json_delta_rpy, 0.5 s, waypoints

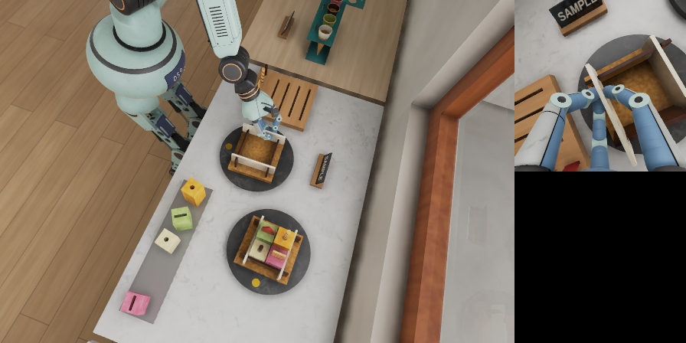R 479 -168 906, 53 -11 -84, -73 -56 -39, 3, tips 0 -8 146, 10 6 148, -7 2 145. Base. Camera 556 -676 1734, -8 40 -91, 94 34 7

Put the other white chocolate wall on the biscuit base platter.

{"arm": {"position": {"x": 0.3, "y": 0.0, "z": -6.5}, "grip": 0.00, "thumb": {"thumb_x": 0.0, "thumb_y": 8.0, "thumb_z": -5.0}, "index": {"index_x": -14.0, "index_y": -11.0, "index_z": -9.0}, "middle": {"middle_x": 11.0, "middle_y": -1.0, "middle_z": -5.0}}, "base": {"forward": -0.1, "left": -0.1, "turn_left": 0.0}}
